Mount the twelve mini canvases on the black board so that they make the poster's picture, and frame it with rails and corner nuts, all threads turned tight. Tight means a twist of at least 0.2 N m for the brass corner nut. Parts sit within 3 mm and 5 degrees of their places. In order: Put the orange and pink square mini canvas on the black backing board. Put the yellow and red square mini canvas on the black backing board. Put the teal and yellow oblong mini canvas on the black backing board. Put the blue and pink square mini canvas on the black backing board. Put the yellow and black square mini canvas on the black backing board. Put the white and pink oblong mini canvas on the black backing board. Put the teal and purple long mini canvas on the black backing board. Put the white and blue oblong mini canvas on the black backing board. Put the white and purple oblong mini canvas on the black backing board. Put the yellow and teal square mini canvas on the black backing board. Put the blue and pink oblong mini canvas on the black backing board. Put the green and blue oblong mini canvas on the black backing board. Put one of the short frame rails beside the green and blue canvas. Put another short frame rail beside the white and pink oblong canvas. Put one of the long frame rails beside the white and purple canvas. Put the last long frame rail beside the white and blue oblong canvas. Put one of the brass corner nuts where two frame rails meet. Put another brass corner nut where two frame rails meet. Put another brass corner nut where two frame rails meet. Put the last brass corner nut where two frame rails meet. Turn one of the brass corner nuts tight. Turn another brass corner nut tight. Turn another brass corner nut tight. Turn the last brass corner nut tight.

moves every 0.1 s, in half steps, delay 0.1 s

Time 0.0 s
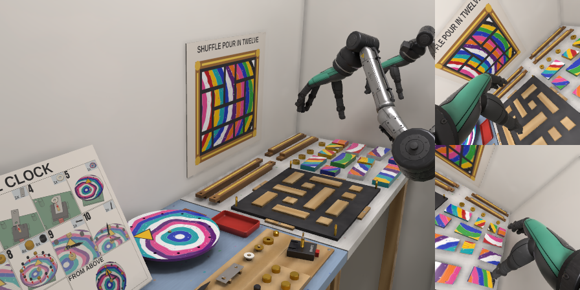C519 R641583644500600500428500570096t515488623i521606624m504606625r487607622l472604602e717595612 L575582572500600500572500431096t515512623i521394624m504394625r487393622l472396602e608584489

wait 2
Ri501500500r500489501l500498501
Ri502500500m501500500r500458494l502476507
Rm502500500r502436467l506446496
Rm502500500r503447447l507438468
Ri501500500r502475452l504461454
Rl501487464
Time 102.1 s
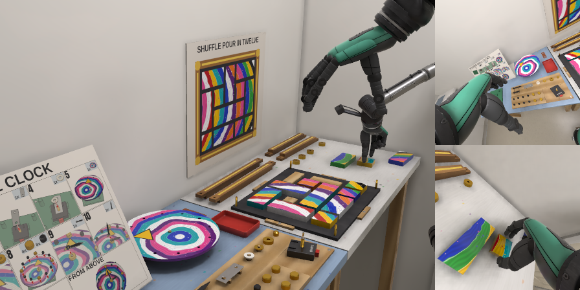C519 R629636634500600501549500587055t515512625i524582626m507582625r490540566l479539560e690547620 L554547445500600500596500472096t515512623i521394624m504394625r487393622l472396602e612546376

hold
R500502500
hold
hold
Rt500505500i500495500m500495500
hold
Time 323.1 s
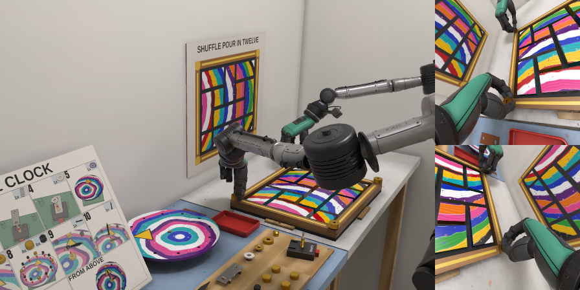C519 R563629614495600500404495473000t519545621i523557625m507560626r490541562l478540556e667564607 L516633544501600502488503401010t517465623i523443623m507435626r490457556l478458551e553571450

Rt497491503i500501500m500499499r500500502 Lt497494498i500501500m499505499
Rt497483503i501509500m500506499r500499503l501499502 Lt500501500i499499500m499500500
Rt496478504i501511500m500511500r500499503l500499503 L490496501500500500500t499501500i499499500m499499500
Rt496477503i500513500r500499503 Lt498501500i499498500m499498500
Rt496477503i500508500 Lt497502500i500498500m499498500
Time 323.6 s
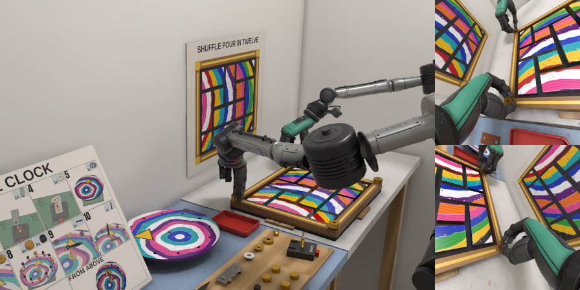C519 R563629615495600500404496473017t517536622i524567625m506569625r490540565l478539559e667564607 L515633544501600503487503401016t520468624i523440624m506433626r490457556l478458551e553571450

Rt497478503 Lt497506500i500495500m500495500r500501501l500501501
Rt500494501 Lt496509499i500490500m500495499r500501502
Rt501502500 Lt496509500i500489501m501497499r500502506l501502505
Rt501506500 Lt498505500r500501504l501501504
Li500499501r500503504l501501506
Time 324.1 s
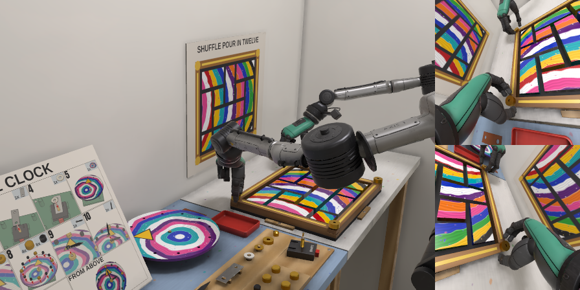C519 R563631615497600500404497473035t515520624i524571625m506571626r490540566l478539559e667564607 L514633544501600502488503401035t515478624i523428625m506429625r490459560l478460555e553571450

Lt500499500r500501505
Ll500501504
Ll500500502
Lr500500502l500500501
R502498500500496500500 Lr500500501
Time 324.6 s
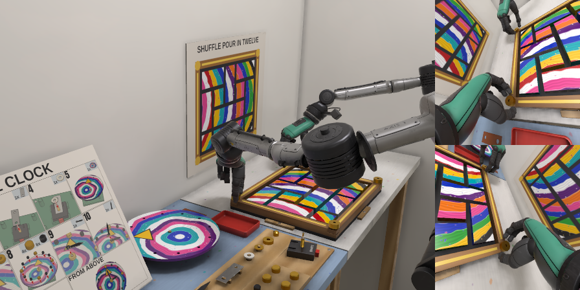C519 R563631615497600500404497472033t515522625i524571625m506571626r490540566l478539559e667564607 L515633544501600502488503401033t515477624i523429625m506429625r490460565l478461559e553571450

R502498502500486500500
R502498504500456500500
R500498504500426498500
R500498502500414500500
R498498500500422500500
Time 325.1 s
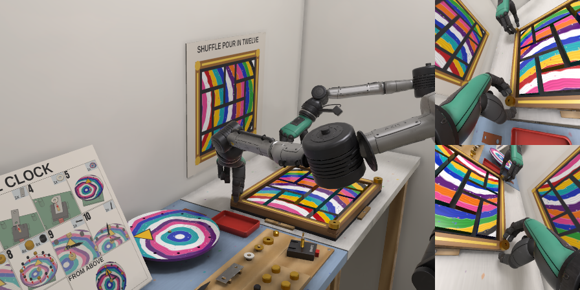C519 R563630615497600499425497434033t515522625i524571625m506571626r490540566l478539559e656567603 L515633544501600502488502401033t515477624i523429625m506429625r490460566l478461559e553571450

R500498500500444500500 L500500500
R500498498500470500500
hold
hold
hold
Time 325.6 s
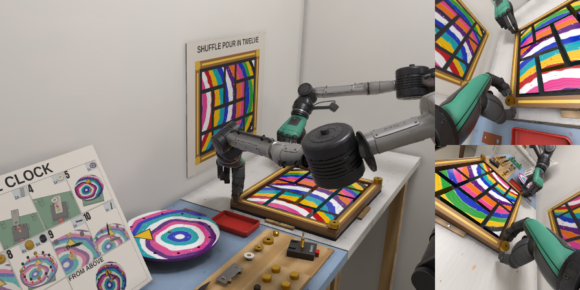C519 R563630615497600497445496417033t515522625i524571625m506571626r490540566l478539559e645567598 L515633544501600502488503401033t515477624i523429625m506429625r490460566l478461559e553571450

R498500500t500505500i500496500m500494500
R498502500500498498500
Rt500505500i500496500m500494500
Rt500505500i500496501m500494500
Rt500505500i500496501m500499500
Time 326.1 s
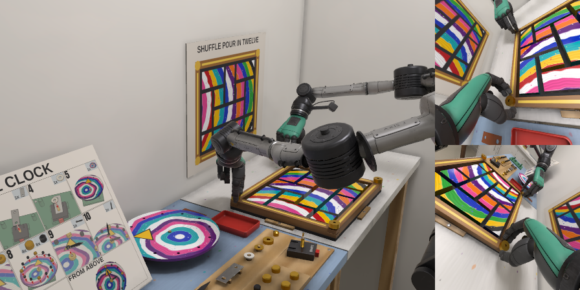C519 R563631615498600497445497416023t515528625i524567625m506565626r490540566l478539559e644566597 L515633544501600502488503401033t515477624i523429625m506429625r490460566l478461559e553571450

Rt500505500i500495500m500500499
Rt500499500i500493500
Rt500502499i500497499m500497499
Rt501512496i499493497m500492497r500500499l501500499
R500500500500504500500t502522493i498490496m499488496r500500497l501500497
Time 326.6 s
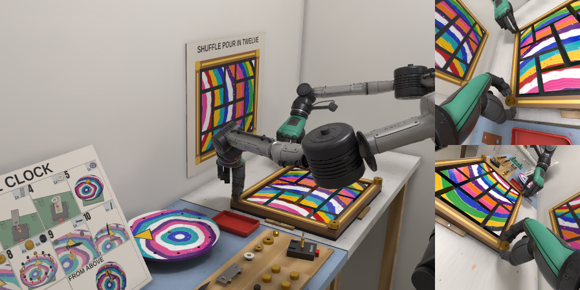C519 R563631615498600497445497416018t515530624i524562626m506565625r490540566l478539559e644566597 L515633544501600502488503401033t515477624i523429625m506429625r490460566l478461559e553571450

R500500500502522500500t502523493
R502500500502538500500i498490497r500500497
R502498500500530502500t503523492i498489497m500489496r500500497l501501497
R500498500498514502500t505523491i497488496m500488495
Rt506525490i497487495m500485494r500500497
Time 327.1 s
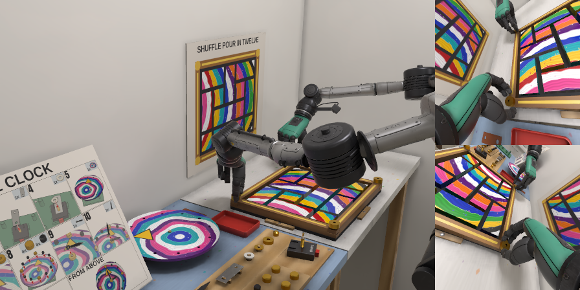C519 R563631615497600498430497428015t513532624i525561626m506564626r490540561l479540555e653568601 L515633544501600502488503401033t515477624i523429625m506429625r490460566l478461559e553571450

Rt507528488i497486494m500484493r500501497l500500498
R498500500500504500500l500500498
R498500500500522500500i497486495r500501497l500500498
R500498500502538500500l500501498
R500498500500530502500
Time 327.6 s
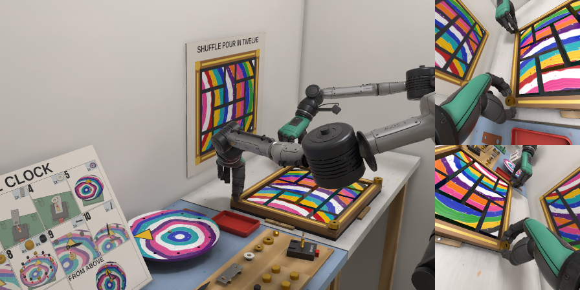C519 R563631615498600499421497438014t511533624i525560625m506564625r490541557l479540552e658568603 L515633544501600502488503401033t515477624i523429625m506429625r490460566l478461559e553571450

R498498500500514502500t510528488r500501499
hold
Rt513529488r499502499l500501500
R498498502500504500500
R498498502500522500500
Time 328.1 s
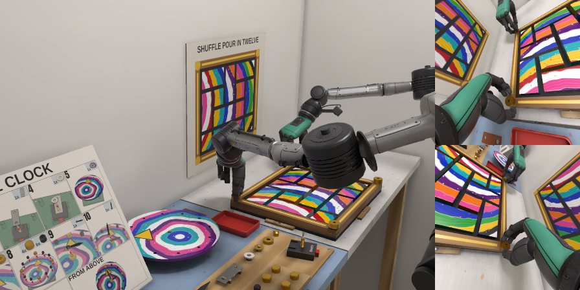C519 R563631615497600499418497443014t510532624i525559625m506564626r490542556l478542551e660568604 L515633544501600502488503401033t515477624i523429625m506429625r490460566l478461559e553571450

R498498500500538500500t514529488i496487495
R498498500500532502500
Rt517529488
hold
Rt519530487m499483492
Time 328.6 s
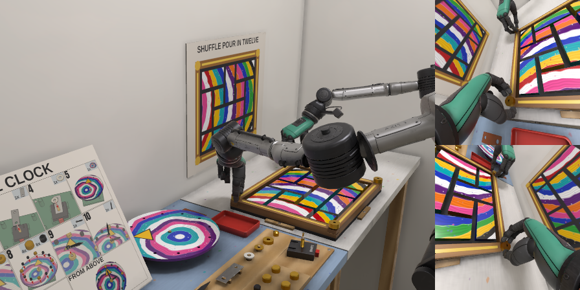C519 R564631615496600499409496459014t508533623i525558625m506565626r490543556l478542551e665568606 L515633544501600502488503401033t515477624i523429625m506429625r490460566l478461559e553571450

R496498502500506500500
R498498504500524498500t520530487
R498498502500540498500
R498498502502534500500
hold
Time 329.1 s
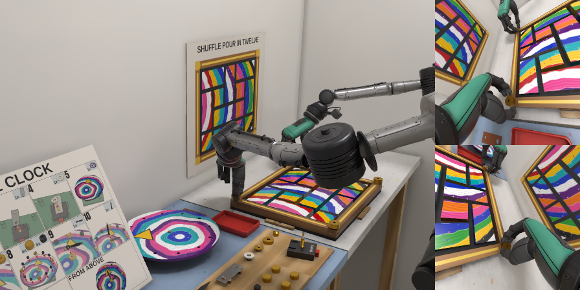C519 R563631614497600500403497476000t527547619i523556624m506562625r490543556l478542551e668566607 L515633544501600503488503401033t515477624i523429625m506429625r490460566l478461559e553571450

Rt492513494i498490496m499485494
Rt491509496i498490496m499490496
Rt495506498i499491497m500492498
Rt494499501i499496499m501497499r500499502l500500501
Rt491485505i501506501m501506501r500499504l501499502
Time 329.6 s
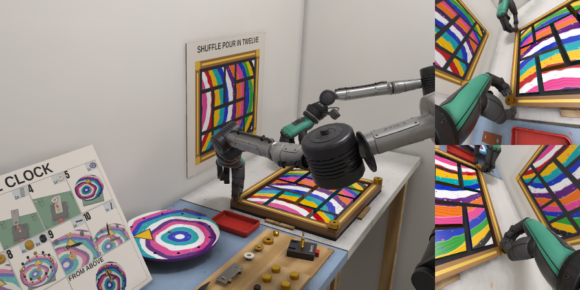C519 R562630614496600501403496478000t525549619i523558625m506558624r490542556l478542551e668566607 L514633544501600503488503401033t515477624i523429625m506429625r490460566l478461559e553571450

Rt490475505i501512501m500512501r500498508l501498507
Rt491473505i501513500m500512501l501498504
R506510502500500498500t492472504i500509500m500509501
Rt494475503m500503500r500500502l500500502
R500506502t498492501r500500502
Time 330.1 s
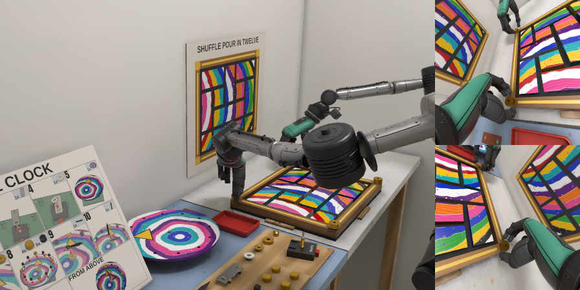C519 R563631615497600500402497479037t514519624i524571625m506571625r490540564l479540557e669566607 L515633544501600502488503401033t515477624i523429625m506429625r490460566l478461559e553571450

Rt501502500l500500502
Rt502507500
Rl500500501
R500498500500496500500
R500498500500488500500l501499501
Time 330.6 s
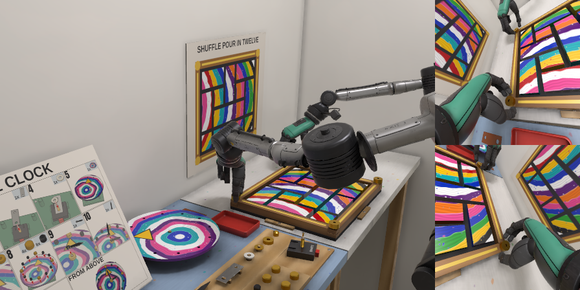C519 R563631615497600501403497478034t515522624i523571625m506571625r490540566l478540559e668566607 L515633544501600502488503401033t515477624i523429625m506429625r490460566l478461559e553571450

R500496502500466500500
R500496500500446500500
R500496500500446500500
R500498500500460500500
R500498500500478500500
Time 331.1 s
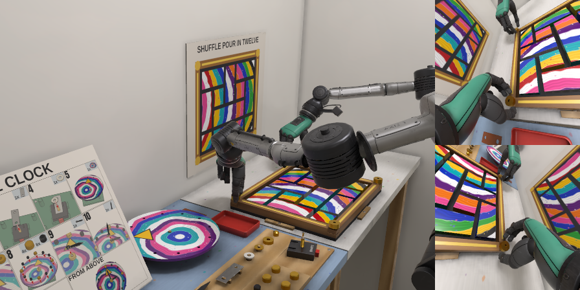C519 R563630615497600499417497444034t515522624i523571625m506571625r490540566l479539560e660568604 L515633544501600502488503401033t515477624i523429625m506429625r490460566l478461559e553571450

hold
hold
hold
R500502500500496500500t500505500i500496500m500496500
R502504500500494500500
Rt500505500i500496500m500496500
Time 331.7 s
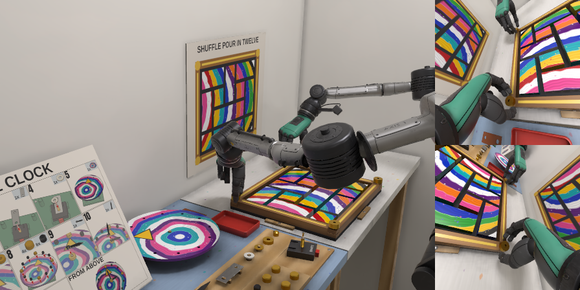C519 R563630615497600499420497440030t515524624i523569625m506569625r490540566l479539560e659569603 L515633544501600502488503401033t515477624i523429625m506429625r490460566l478461559e553571450

R502502502500498500500t500505500i500496500m500496500
Rt500504500i500496500m500496500
Rt500504500i500496500m500496500
R500498500t500500499i501500500m500499500
Rt501511497i499496499m500495498r500500499l500501499
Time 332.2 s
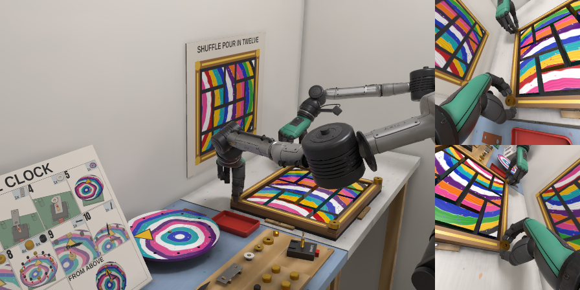C519 R563631615497600499421497439021t515529624i524565625m506565626r490540566l479539560e658569603 L515633544501600502488503401033t515477624i523429625m506429625r490460566l478461559e553571450

Rt502522493i498490497m499490496r500500497l500500497
R502500500500504500500t503529489i498486495m499486494l501500497
R500498498500522500500r500500497l501500497e523492510
R500498498500538500500t504527489i498485495m500486494r500500497l501501497
R500498498500530502500
Rt507527489m500485494r500500497l500500498
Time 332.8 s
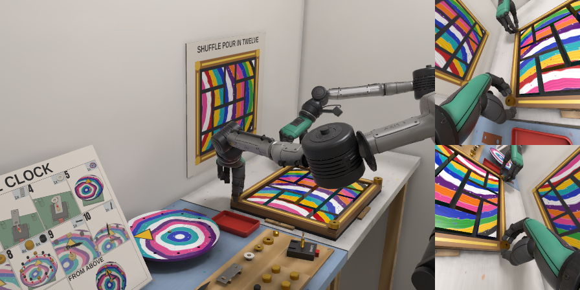C519 R563631615497600499412497453016t512532624i524563625m506564625r490540562l479540555e664568605 L515633544501600502488503401033t515477624i523429625m506429625r490460566l478461559e553571450

R500498500500502500500r500501497l500500498
hold
Rr500501497l500501498
R500498498500504500500t509528488
R500498500500522500500
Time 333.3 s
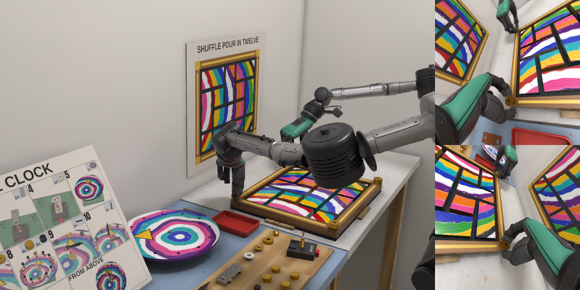C519 R563631615497600500411497455016t512532624i524563625m507564625r490541558l479540552e664568605 L515633544501600502488503401033t515477624i523429625m506429625r490460566l478461559e553571450

R500498500500538500500r500501499l500501499
R500498500500532500500
Rt510528489m498484493
Rt506527489i498489496r500501499
hold
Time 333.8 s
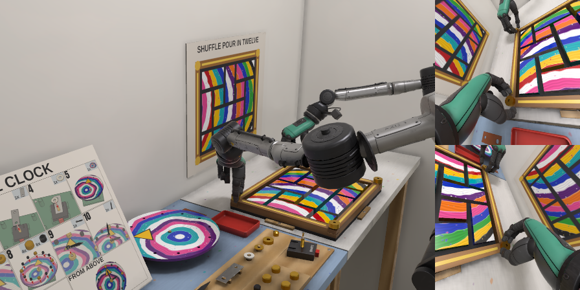C519 R563631614497600500404497473015t517533624i524561625m506565625r490542556l478541551e668566606 L515633544501600503488503401033t515477624i523429625m506429625r490460566l478461559e553571450

R500498504500504500500
R500500504500522500500
R500500504502538500500t503526489m500484492
R500498504502532502500
hold
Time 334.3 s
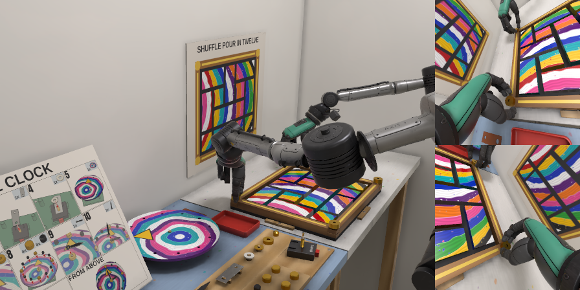C519 R563631614497600501401497490015t515533624i524560624m507566625r490543556l478541551e670565607 L515633544501600503488503401033t515477624i523429625m506429625r490460566l478461559e553571450

R500498506500504500500
hold
R500498506500502500500
R500498506500506500500e498492502
R500500506500524500500m498482492e502488504
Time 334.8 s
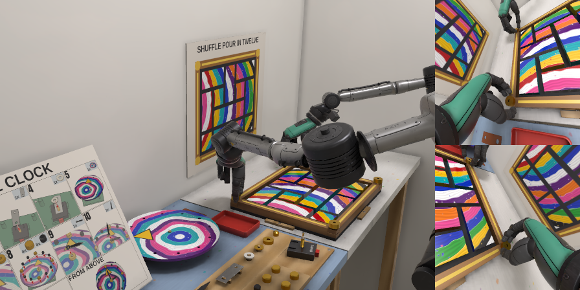C519 R563631614497600501400497493015t515533624i524560624m508566625r490543556l478541551e670565608 L515633544501600502488503401033t515477624i523429625m506429625r490460566l478461559e553571450

R500498506500538500500
R500498506502532500500
hold
Rt510527489i498493497m498480491
R499498508500502500500
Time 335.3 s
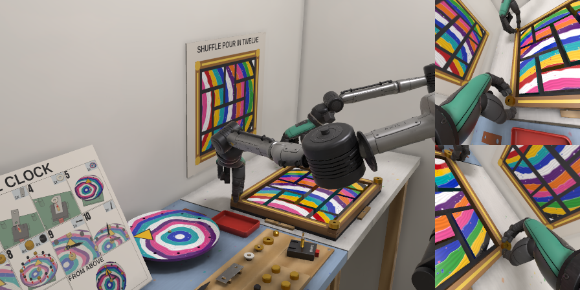C519 R563631614497600502401497511014t511533623i524558624m508567626r490543556l478541551e671563608 L515633544501600503488503401033t515477624i523429625m506429625r490460566l478461559e553571450

hold
Rt512527489m497480491
R499498508500506500500
R499500508500524500500
R499500508502540500500
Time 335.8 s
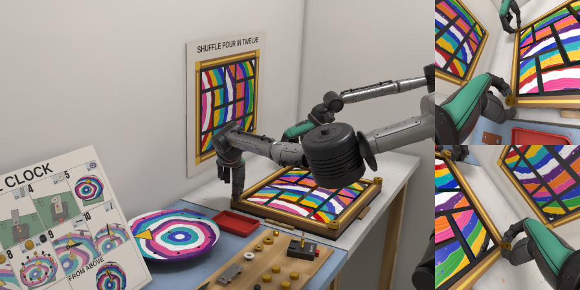C519 R563631614496600501401496516003t523542621i523556623m507565625r490543556l478541551e671564608 L515633544501600503488503401033t515477624i523429625m506429625r490460566l478461559e553571450

R503500512502534498500t496517492i499493498m499484493
Rt494511495i499492498m499488496
Rt495509496
Rt497510495i498490496
Ri498490496
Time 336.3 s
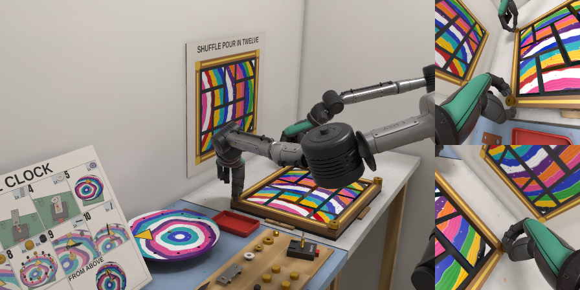C519 R562630616496600502405495531000t519550618i523559624m505559624r490543556l478541551e671564608 L515633544501600502488503401033t515477624i523429625m506429625r490460566l478461559e553571450

R508508499t498501499i499495498m500495497r500499502l500499501
Rt497484504i501505500m501505500r500498506l500499503
Rt497474506i501512501m501512501l501498507
Rt496471506m501513502l501499505
Rt497471505i500509501r500500502
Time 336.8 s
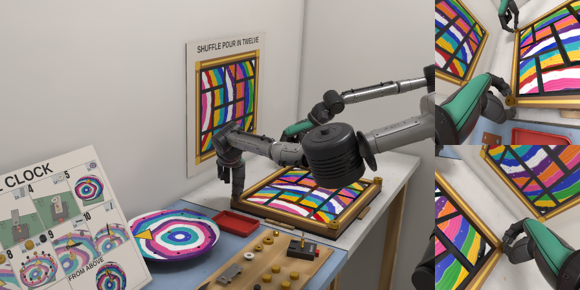C519 R563629615496600502405495531015t517538621i524568625m506568625r490541562l479539557e671564608 L515633544501600503488503401033t515477624i523429625m506429625r490460566l478461559e553571450

Rt497474504m500503501r500500502l500500502
Rt500493501i500501500
Rt500503500r500500502l500500502
Rt501507500r500500502
Rt501507500
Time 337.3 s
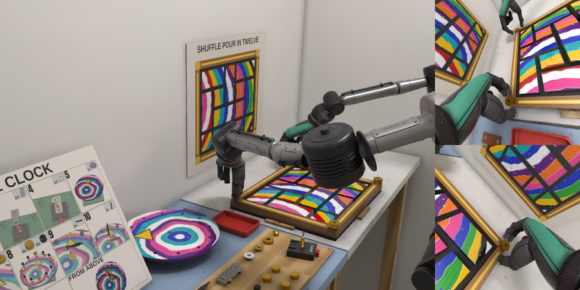C519 R563631615497600502405496531036t515520624i524571625m506571626r490541565l478539559e671564608 L515633544501600502488503401033t515477624i523429625m506429625r490460566l478461559e553571450

R500498500500496500500t500503500r500500502
R500498500500488500500t500501500
R500498500500466500500e500484504
R502498500500444498500
R502496504500432500500
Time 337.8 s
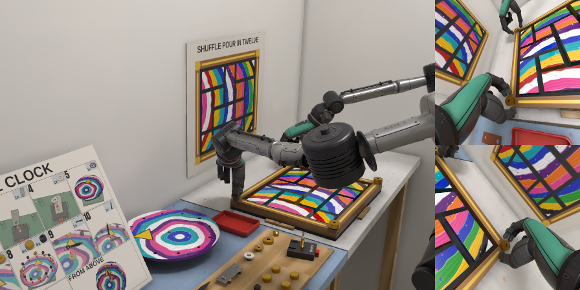C519 R563631615498600502400497509033t515523625i524571625m506571626r490540566l479540559e670562608 L515633544501600502488503401033t515477624i523429625m506429625r490460566l478461559e553571450

R500498502500428500500
R500498502500426502500
R500498500498428502500
R500498500498438500500
R500498500500456500500
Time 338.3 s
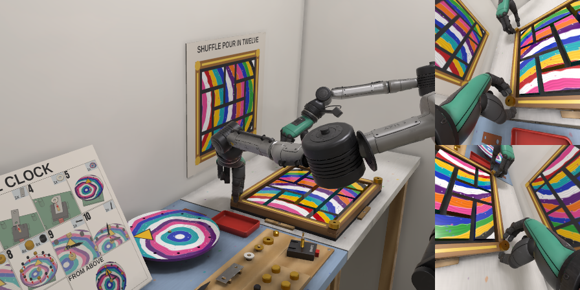C519 R563630615497600499414497450033t515523625i524571625m506571626r490540566l479540559e662566605 L515633544501600502488503401033t515477624i523429625m506429625r490460566l478461559e553571450

R500498500500478500500
hold
hold
hold
R500502500502498500500t500505500i500496500m500494500
R502504500502494500500
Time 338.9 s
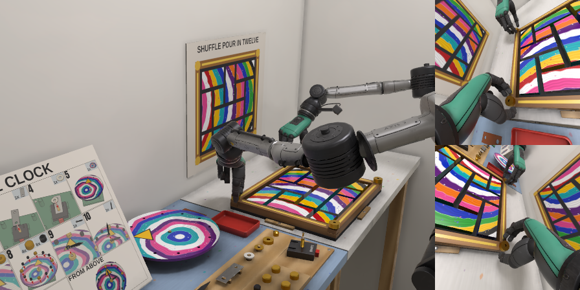C519 R563630615497600498419497442033t515523625i524571625m506571626r490540566l479540559e659567604 L515633544501600502488503401033t515477624i523429625m506429625r490460566l478461559e553571450

R502504500t500505500m500494500
Rt500505500i500496500m500494500
Rt500505500i500496501m500499500
Ri500496500m500500499
Rt500499500
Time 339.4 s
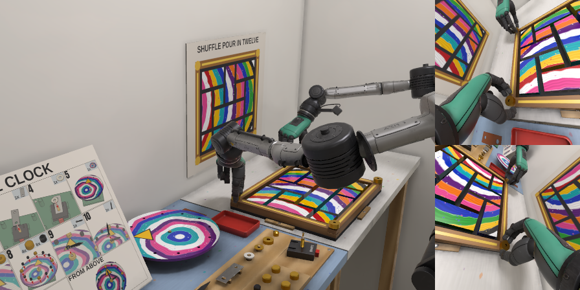C519 R563631615497600499420497440021t515530625i524565626m506566626r490540566l479540559e658567604 L515633544501600502488503401033t515477624i523429625m506429625r490460566l478461559e553571450

Rt501511497i499495498m500491497r500500499l500500499
Rt502519493i499491497m500487496r500500497l500500497
R500500500500502500500t502521493i499490497m500487496l501500497
R502500500500520502500t502520493r500500497
R502498498500538502500r500500497l501501498
R502498498500532500500t503521492i498490497m499488495l500500498e531488512
